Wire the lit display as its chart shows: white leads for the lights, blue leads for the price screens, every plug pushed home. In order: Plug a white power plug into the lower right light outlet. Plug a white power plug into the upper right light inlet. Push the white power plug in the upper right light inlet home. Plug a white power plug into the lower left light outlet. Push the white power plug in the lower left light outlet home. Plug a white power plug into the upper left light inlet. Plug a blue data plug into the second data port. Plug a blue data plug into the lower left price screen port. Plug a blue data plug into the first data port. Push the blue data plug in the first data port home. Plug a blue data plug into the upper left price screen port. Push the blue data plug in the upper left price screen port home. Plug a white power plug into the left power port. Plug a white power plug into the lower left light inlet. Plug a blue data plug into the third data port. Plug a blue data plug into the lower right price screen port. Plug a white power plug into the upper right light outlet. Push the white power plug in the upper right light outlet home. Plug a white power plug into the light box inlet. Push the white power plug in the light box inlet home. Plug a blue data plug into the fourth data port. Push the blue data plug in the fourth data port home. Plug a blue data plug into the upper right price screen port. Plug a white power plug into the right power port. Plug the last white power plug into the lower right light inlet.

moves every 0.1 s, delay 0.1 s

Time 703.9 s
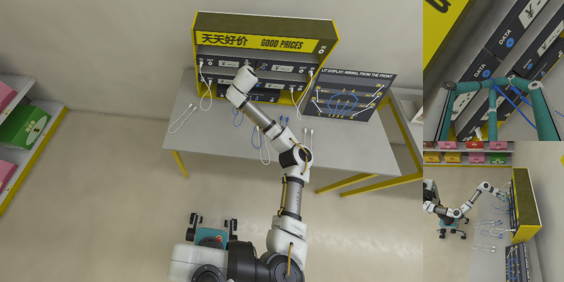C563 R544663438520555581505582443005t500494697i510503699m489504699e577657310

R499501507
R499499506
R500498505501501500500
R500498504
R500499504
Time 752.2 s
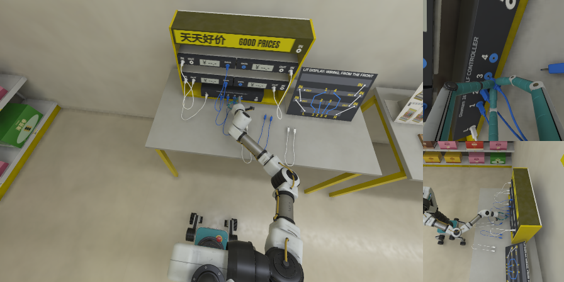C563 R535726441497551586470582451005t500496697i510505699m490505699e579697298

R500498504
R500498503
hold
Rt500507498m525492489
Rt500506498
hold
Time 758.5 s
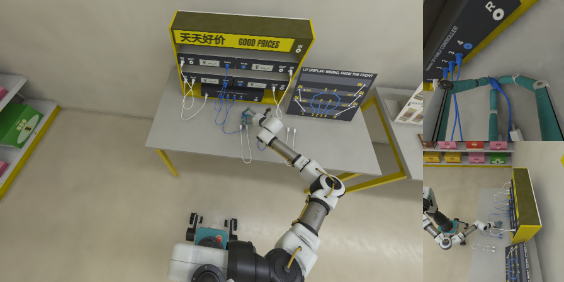C563 R551735419466563570527578443016t500487700i515508699m487507700e611677284

R499502499t500506500i496499500m505498500
R499502499t500502500i499501500m501500500
Rt500504498i493498498m506497498
Rt500508496i488495496m511494495
R499502499t500510496i486495495m513494495
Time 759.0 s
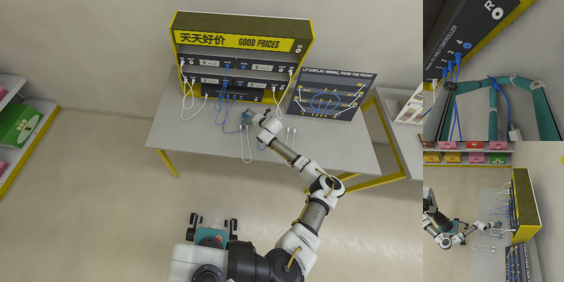C563 R551736419466563570527578443009t500491700i512505699m490504700e611677284

Ri487495495
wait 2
R499492499
R499484499
R499482499
Rm514494495
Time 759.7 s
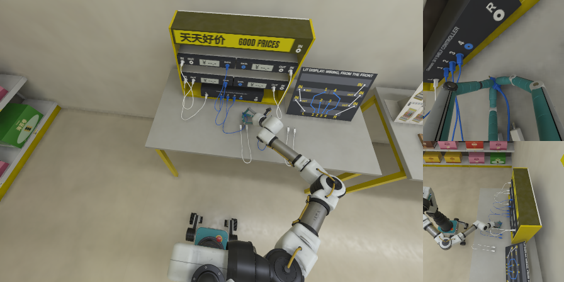C563 R551733419466563570527578443006t500494698i512505699m490504699e612675284

hold
hold
hold
R499488499501502499500t500511496i481491492m520491491
R498479499501504499500t500514494i477489490m524489489
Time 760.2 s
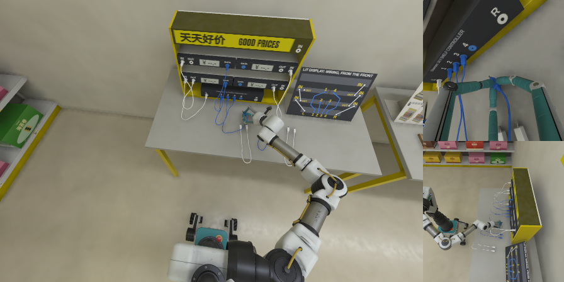C563 R551731419467563570527578443006t500495698i512505699m491505699e612675284

R494469499502509498500
R489465500502514496500i476489490m524489489
R481460502503518495500t500512496
R475455505504520495500t500511496
R471451507505521495500
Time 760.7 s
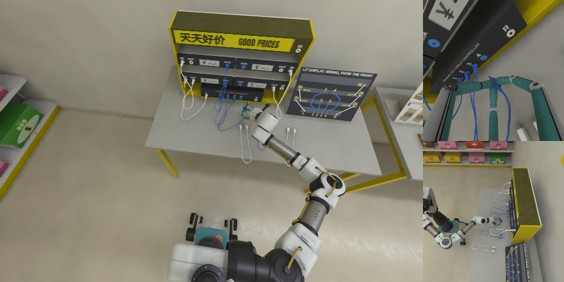C563 R548717420484562577520578441005t500496698i511505699m491505699e608674287

R469450509505522495500i475490489
R469451514505522494500
R472454520505521494500
R480467527504517495500m525489488
R490479531503512497500
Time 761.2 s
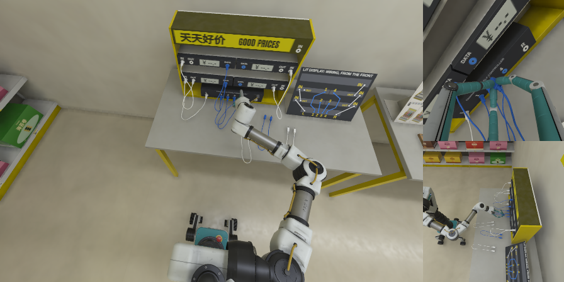C563 R539697428513557581508581442005t500496698i511505699m491505699e590670302

R498490529502508498500
R501495522
R500498513i474491489
R500498505
hold
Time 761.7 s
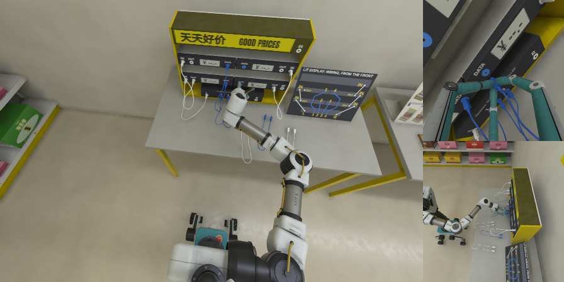C563 R539695436519555581505582443005t500496698i511505699m491505699e582668307

hold
hold
R498500503502501500500
R498500506504501501500t500510496i474492489m526490488
R498501509
R499499508
